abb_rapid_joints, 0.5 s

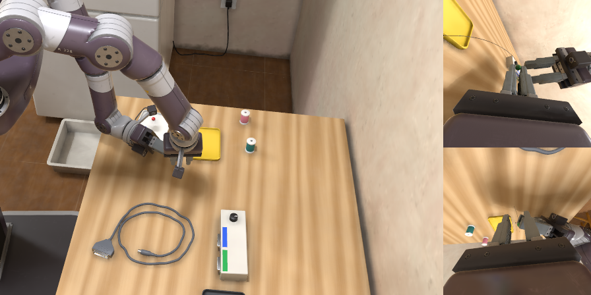R joints -1 53 37 61 38 34 -124, 504 -106 888, -1 35 -94, -100 -4 0, 29. L joints -29 80 69 23 -4 -81 -119, 490 -67 862, 84 -54 -3, -25 -43 87, 11. Torso joints 838. Camera 444 -1067 1974, 12 67 -73, 99 -7 9
T_ROB_R: MoveAbsJ [-0.8,53.1,37.4,61.3,37.8,34.5,-124.0], vmax, fine, tool0;
T_ROB_R: g_MoveTo 29.3;
T_ROB_L: MoveAbsJ [-29.1,80.1,69.3,23.3,-3.8,-81.1,-119.2], vmax, fine, tool0;
T_ROB_L: g_MoveTo 10.6;
Set_torso [838.3];

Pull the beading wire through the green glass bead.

T_ROB_R: MoveAbsJ [0.6,54.9,37.8,59.3,39.7,35.5,-128.0], vmax, fine, tool0;
T_ROB_L: MoveAbsJ [-29.1,80.2,69.3,23.3,-3.8,-81.1,-119.2], vmax, fine, tool0;
T_ROB_L: g_MoveTo 0.0;
